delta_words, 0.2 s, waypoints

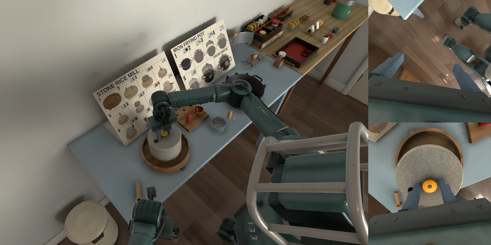R -78 872 597, 1 100 0, 88 -1 48, 41. L -79 799 172, 0 100 -1, 99 0 -14, 110. Base. Camera 1032, 1 80 60, 100 -1 0

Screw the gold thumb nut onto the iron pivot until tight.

R cw 4 close 4 B500500500
